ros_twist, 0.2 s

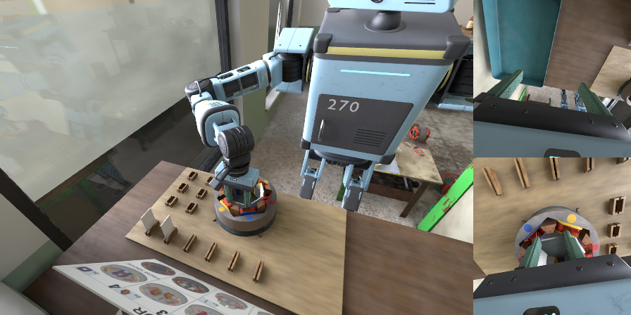R 456 -287 967, 5 0 -100, 1 -100 0, 45. L 530 371 1228, 0 0 -100, 0 -100 0, 110. Base. Camera 840 -101 1474, -71 -33 -63, -39 92 -5

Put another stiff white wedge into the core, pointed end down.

right_twist: {linear: {x: 0.033, y: -0.041, z: 0.083}, angular: {x: 0.01, y: 0.01, z: 0.34}}
right_gripper: {position: 0.045}
left_twist: {linear: {x: 0.000, y: 0.000, z: 0.000}, angular: {x: 0.00, y: 0.00, z: 0.00}}
left_gripper: {position: 0.110}
cmd_vel: {linear: {x: 0.000, y: 0.000}, angular: {z: 0.00}}
